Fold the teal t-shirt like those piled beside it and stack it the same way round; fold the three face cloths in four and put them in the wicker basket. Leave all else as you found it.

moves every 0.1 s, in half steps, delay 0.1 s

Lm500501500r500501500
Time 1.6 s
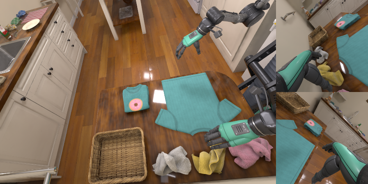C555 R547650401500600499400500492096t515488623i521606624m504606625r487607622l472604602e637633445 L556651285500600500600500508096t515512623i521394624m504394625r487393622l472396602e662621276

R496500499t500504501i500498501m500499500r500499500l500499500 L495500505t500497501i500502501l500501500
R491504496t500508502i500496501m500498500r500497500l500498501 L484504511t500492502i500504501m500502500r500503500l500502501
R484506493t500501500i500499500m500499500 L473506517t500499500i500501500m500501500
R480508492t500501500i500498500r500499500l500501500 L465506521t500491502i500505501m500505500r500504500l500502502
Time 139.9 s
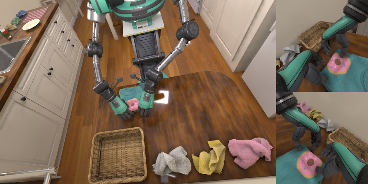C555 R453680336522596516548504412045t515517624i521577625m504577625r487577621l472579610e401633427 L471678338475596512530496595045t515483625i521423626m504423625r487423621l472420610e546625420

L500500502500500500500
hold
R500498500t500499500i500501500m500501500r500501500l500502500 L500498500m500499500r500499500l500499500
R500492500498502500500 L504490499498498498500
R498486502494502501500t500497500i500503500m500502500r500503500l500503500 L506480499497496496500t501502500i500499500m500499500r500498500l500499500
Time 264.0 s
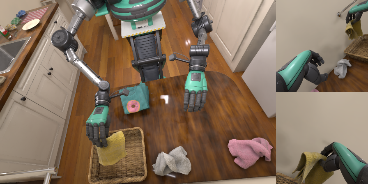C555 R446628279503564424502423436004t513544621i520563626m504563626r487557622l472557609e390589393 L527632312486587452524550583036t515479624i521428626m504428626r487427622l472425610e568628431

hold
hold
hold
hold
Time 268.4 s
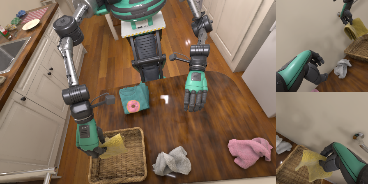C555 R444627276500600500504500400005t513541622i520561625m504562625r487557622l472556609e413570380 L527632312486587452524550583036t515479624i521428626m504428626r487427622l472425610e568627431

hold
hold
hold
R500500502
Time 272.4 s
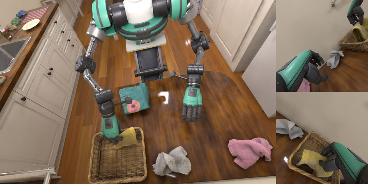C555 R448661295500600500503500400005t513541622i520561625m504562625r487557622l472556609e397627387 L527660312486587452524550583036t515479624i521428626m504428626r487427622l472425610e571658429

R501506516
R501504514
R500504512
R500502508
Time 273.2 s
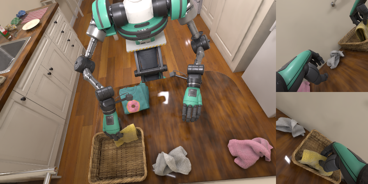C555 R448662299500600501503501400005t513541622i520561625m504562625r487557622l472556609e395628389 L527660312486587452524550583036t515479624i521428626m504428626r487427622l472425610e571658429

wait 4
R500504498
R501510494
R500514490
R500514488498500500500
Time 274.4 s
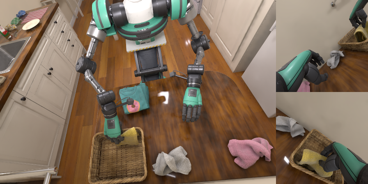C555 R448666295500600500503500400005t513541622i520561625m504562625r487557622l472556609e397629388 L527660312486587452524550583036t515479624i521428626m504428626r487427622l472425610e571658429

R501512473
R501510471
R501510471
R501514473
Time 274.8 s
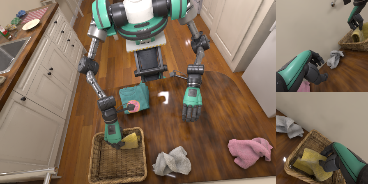C555 R448669290500600500503500400005t513541622i520561625m504562625r487557622l472556609e401629386 L527660312486587452524550583036t515479624i521428626m504428626r487427622l472425610e571658429

R501516473
R501516473
R501518473
R501520473
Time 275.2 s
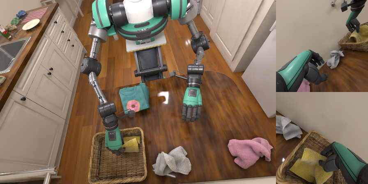C555 R449672284500600500503500400005t513541622i520561625m504562625r487557622l472556609e407628383 L527660312486587452524550583036t515479624i521428626m504428626r487427622l472425610e571658429

R501520475
R502520477
R500522480
R500522480
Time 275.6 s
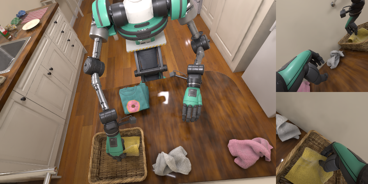C555 R449677278500600500503500400005t513541622i520561625m504562625r487557622l472556609e413626380 L527660312486587452524550583036t515479624i521428626m504428626r487427622l472425610e571658429

R502520479
R502518481
R501518484500498500500
R499518486
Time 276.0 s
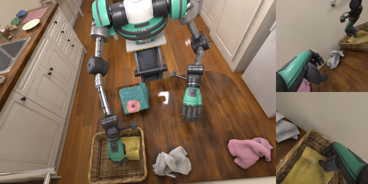C555 R449682274500600500503500400005t513541622i520561625m504562625r487557622l472556609e420624378 L527660312486587452524550583036t515479624i521428626m504428626r487427622l472425610e571658429

R500518488
R502516487
R502514489
R501510496e557462491
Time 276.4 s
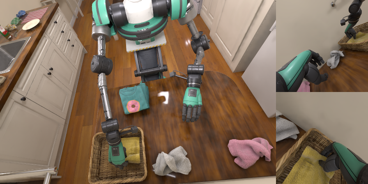C555 R449685271500600500504500400005t514541622i520561625m504562625r487557622l472556609e428620376 L527660312486587452524550583036t515479624i521428626m504428626r487427622l472425610e571658429

R500506500e538472497
Re516490499
hold
R500500500
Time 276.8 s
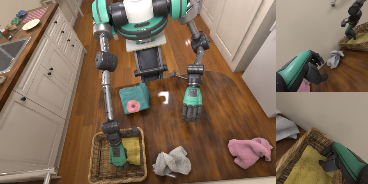C555 R449687271500600500504500400005t514541622i520561625m504562625r487557622l472556609e436615375 L527660312486587452524550583036t515479624i521428626m504428626r487427622l472425610e571657429

hold
hold
hold
R500498498498502498500t505524489i500482494m500491497e480516502
R499498496496502499500t504521490i500484494e460530506
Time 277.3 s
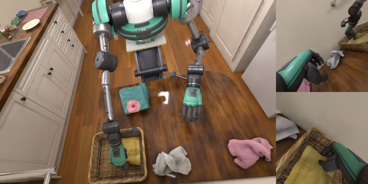C555 R449687271499600500504500400005t513541622i520561625m504562625r487557622l472556609e436615375 L527660312486587452524550583036t515479624i521428626m504428626r487427622l472425610e571657429

R497500496494500499500t504515494i500488496m500493498r500499500l500502500
R498502498494500499500t502502499i499495498m501497499r500503500l500505500
R500498498494500499500t501491502i499503500m501502500r500507499l500509500
R500498498494500499500i499500500m501500500r501505499l500506500
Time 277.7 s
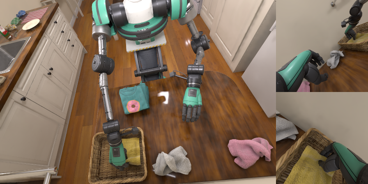C555 R449687270500600496504496400006t514540623i521561626m504562626r487557622l472558609e429620376 L527660312486587452524550583036t515479624i521428626m504428626r487427622l472425610e571658429

R500498498494500499500t501487501i500506499m500505499r501508500l500508500
R500500498494500499500t501493501i500502500m500501500r500502500l500502500
R500500498494500499500t501490500i500507500m500506500r500506500l500506500
R502498498494500499500t500498500i500502500m500502500r500502500l500502500
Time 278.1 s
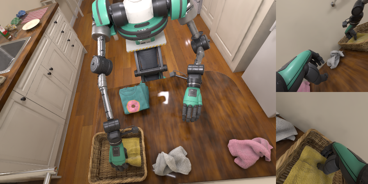C555 R449687269501600491504491400022t515528625i521565625m504565625r488565622l472567609e425623377 L527660312486587452524550583036t515479624i521428626m504428626r487427622l472425610e571658429

R502498498494500499500t500494500i500507500m500507500r500508500l500508500
R500498498494500499500t499500500i500501500m500502500r500502500l500502500
R500496498494500499500t500496500i500505500m500506500r500506500l500506500
R499494496492500500500t500499500i500501500m500502500r500501500l500501500
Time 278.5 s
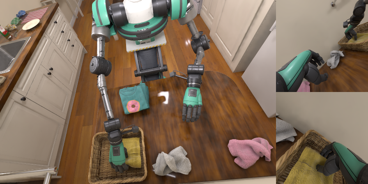C555 R449687268501599487504487401032t515523625i521570625m504570625r488571622l472573609e423625378 L527660312486587452524550583036t515479624i521428626m504428626r487427622l472425610e571658429

R499490496492500500500t500496500i500504500m500504500r500504500l500504500
R499486496494500501500t500499500i500502500m500501500r500501500l500501500
R502484498494500501500t500498500i500503500m500502500r500503500l500503500
R500482498492500500500t500498500
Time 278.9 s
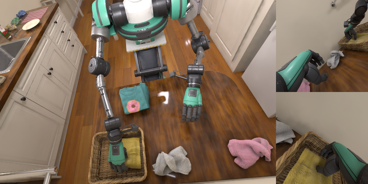C555 R449685267501598482504482402038t515520625i521573625m504573625r488574622l472576609e420626379 L527660312486587452524550583036t515479624i521428626m504428626r487427622l472425610e571658429

R500482498492500500500m500502500
R500478498494500499500
R500476500
R498476502502500500500
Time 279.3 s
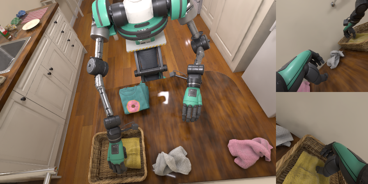C555 R449681267501597477504477403041t515519625i521575625m504575625r488575622l472577609e417627380 L527660312486587452524550583036t515479624i521428626m504428626r487427622l472425610e571658429

R501472504504500501500
R501470506506500501500
R502466508
R502464510504500499500
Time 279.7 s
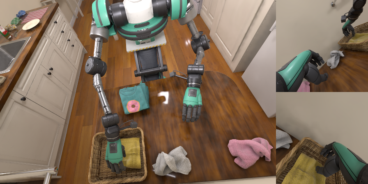C555 R449675267501598479504479402041t515519625i521575625m504575625r488576622l472577609e415626380 L527660312486587452524550583036t515479624i521428626m504428626r487427622l472425610e571658429

R500462510506500501500
R502464510
R502476508
R499490504502500500500
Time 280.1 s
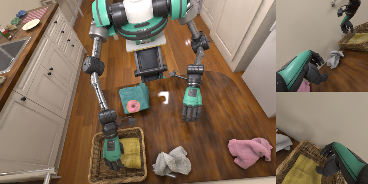C555 R450668269501598482504482402041t515519625i521575625m504575625r488576622l472577609e413624379 L527660312486587452524550583036t515479624i521428626m504428626r487427622l472425610e571658429

hold
hold
R500504498t500502500i500498500m500498500r500498500l501498500 L509500504500502500500
R498510498t501507499i500497500r500495500l501495500 L520498510498506500500
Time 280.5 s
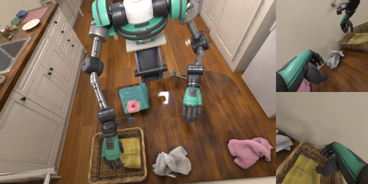C555 R449667270501599483503483402041t515519625i521575625m504575625r488576622l472577609e412624380 L527660312486587452524550583036t515479624i521428626m504428626r487427622l472425610e571658429

R495516497t500503500i500498500m500498500r500498500l500499500 L531496514498512500500
R493520497502500500500t500505500i500495500m500495500r500495500l500496500 L536494518500514500500
R491522498t500503500i500495500m500495500r500495500l500496500 L540496519500516500500
R491522498t500504500i500495500m500493500l500493500 L543498520500516500500
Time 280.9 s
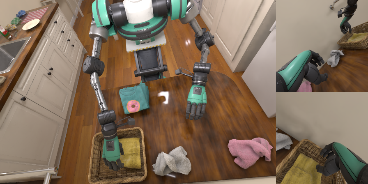C555 R449670269501599484503484401034t515523624i521572625m504573625r488572622l472574609e413624379 L533659315483587453530550581036t515479624i521428626m504428626r487427622l472425610e578654432

R491524498502500502500t500504500i500495500m500495500r500495500 L547496522500516502500
R493524497t500506500i500495500m500495500r500495500l500495500 L547494522500516502500
R493522497t500504500i500495500m500495500r500495500l500494500 L545496520500516500500
R491522498502500500500t500504500i500495500m500495500r500495500l500494500 L538498519500516500500
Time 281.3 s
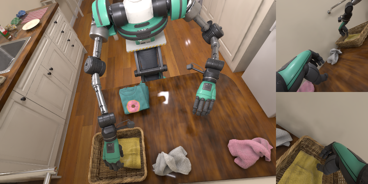C555 R447675269501599485504485401022t515528624i521565625m504566626r488565622l472567610e415625379 L542658319477586455539550577036t515479624i521428626m504428626r487427622l472425610e590646437

R493518497t500504500i500495500m500495500r500495500l500494500 L531496514500512500500
R495512497t500504500i500495500m500495500r500495500 L525496512500510500500
R498506498t500505500 L514498508
Rt500506498i500496499m500498499
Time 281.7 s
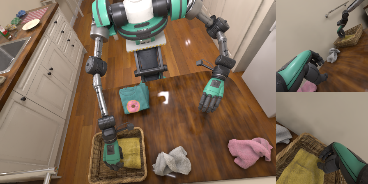C555 R445679268501599486504486401011t516533624i521559626m504560626r488559622l472560610e417625379 L549658323473586457546550573036t515479624i521428626m504428626r487427622l472425610e595641440

Rt501512496i500493498m500496498
Rt499501500i501500500m500499500
Ri500502501
Rt499495502i500503501
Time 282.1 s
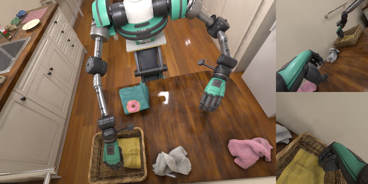C555 R445679268501599486504486401000t516542622i521554624m504556624r488557622l472560610e417625379 L549658323473586458547550573036t515479624i521428626m504428626r487427622l472425610e595641440

R500502500
R498506500
R500510500
R500512500
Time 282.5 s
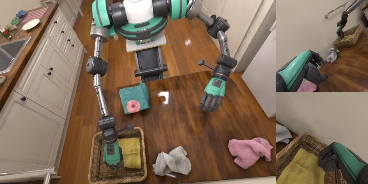C555 R445680268501599486504486401005t515537624i521557625m504557625r488557622l472560610e417625379 L549658323473586458547550573036t515479624i521428626m504428626r487427622l472425610e595641440

R500512500
R500510500
R500510500
R500512500
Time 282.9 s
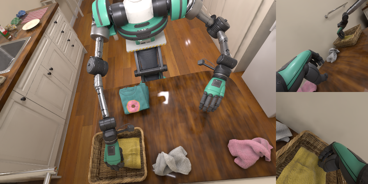C555 R445682268501599486504486401005t515537624i521557625m504557625r488557622l472560610e419625379 L549658323473586458547550573036t515479624i521428626m504428626r487427622l472425610e595641440

R500512500
R500510500
R500510500
R498512500
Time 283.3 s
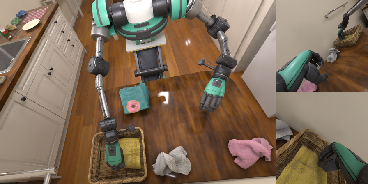C555 R445685268501599486504486401005t515537624i521557625m504557625r488557622l472560610e420626379 L549658323473586458547550573036t515479624i521428626m504428626r487427622l472425610e595641440

R500512500
R500510500
R500510500
R500510500
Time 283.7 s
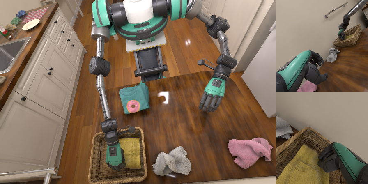C555 R445687268501599486504486401005t515537624i521557626m504557625r488557622l472560610e422626379 L549658323473586458547550573036t515479624i521428626m504428626r487427622l472425610e595641440

R500504500
R500496500
R500490500
R500488500m499500500
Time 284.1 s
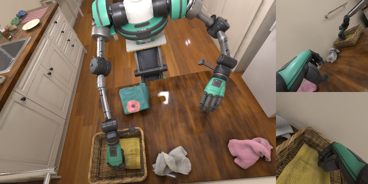C555 R445688268501599486504486401005t515537624i521557626m504557625r488557622l472560610e422626379 L549658323473586458547550573036t515479624i521428626m504428626r487427622l472425610e595641440

R498488500
R498488500
R500488500
R500486500m501500500
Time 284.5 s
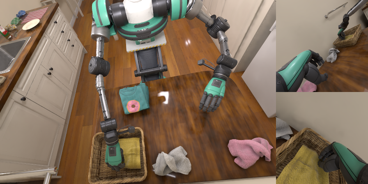C555 R445686268501599486504486401005t515537624i521557626m503557625r488557622l472560610e421626379 L549658323473586458547550573036t515479624i521428626m504428626r487427622l472425610e595641440

R500486500
R500486500500502502500t500497500i500502500m500503500r500503500l500502500
R500486500m500503500
R500486500500500500500t500498500i500502500
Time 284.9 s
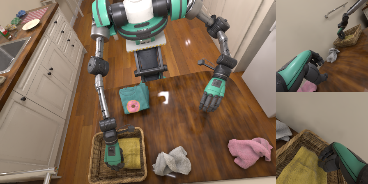C555 R445683268500599486503486401006t515536624i521557625m504557625r488558622l472560610e420625379 L549658323473586458547550573036t515479624i521428626m504428626r487427622l472425610e595641440

R498488500
R500488500
R500488502
R500486502
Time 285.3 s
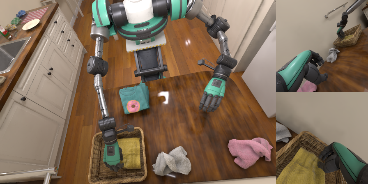C555 R445680268500599486503486401010t515534624i521559625m504560625r488560622l472562610e419625379 L549658323473586458547550573036t515479624i521428626m504428626r487427622l472425610e595641440

R500488500e493490497
R500488500
R498488500
R500488500 L500500500
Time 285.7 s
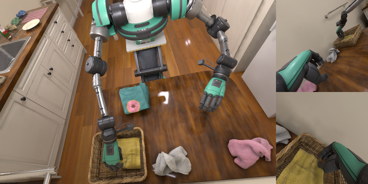C555 R445678268500599486503486401010t515534624i521559625m504560625r488560622l472562610e417623379 L549658323473586458547550573036t515479624i521428626m504428626r487427622l472425610e595641440

R500486500
R500486502
R500488502
R500488500
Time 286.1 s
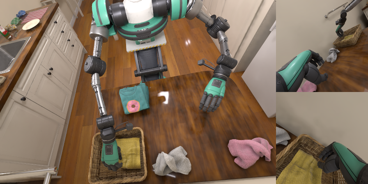C555 R445675268500599486503486401010t515534624i521559625m504560625r488560622l472562610e416623379 L549658323473586458547550573036t515479624i521428626m504428626r487427622l472425610e595641440

R500488500
R500488500t500496500i500504500m500504500r500504500l500505500
R500488502t500495500i500505500m500505500r500505500l500506500
R498486502i500505500
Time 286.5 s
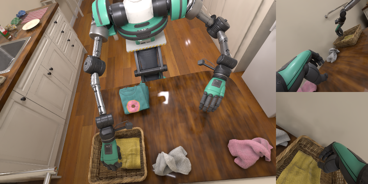C555 R445673268500599486503486401011t515534624i521560625m504560625r488561622l472562610e415622378 L549658323473586458547550573036t515479624i521428626m504428626r487427622l472425610e595641440

R499488504
R501488504
R501488504
R498488502
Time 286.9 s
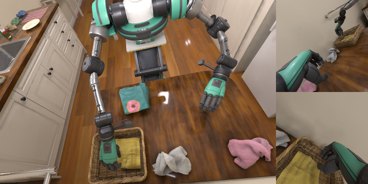C555 R445671268500599486503486401020t515529624i521565625m504565625r488565622l472567610e414622379 L549658323473586458547550573036t515479624i521428626m504428626r487427622l472425610e595641440

R500488502
R501488504
R499486504
R499488504
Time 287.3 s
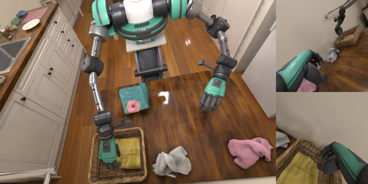C555 R445668269500599486503486401020t515529624i521565625m504565626r488565622l472567610e413622379 L549658323473586458547550573036t515479624i521428626m504428626r487427622l472425610e595641440

R500488502
R500488502
R500488502
R500492502
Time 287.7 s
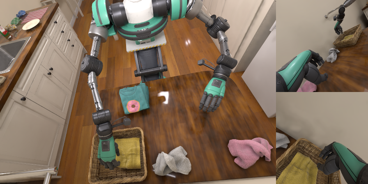C555 R445666269500599486503486401020t515529624i521565625m504565626r488565622l472567610e411622379 L549658323473586458547550573036t515479624i521428626m504428626r487427622l472425610e595641440

hold
hold
R500500502 L500500498t500499500l500501500
R503496507498498498500t500499500m500501500r500501500 L494500491
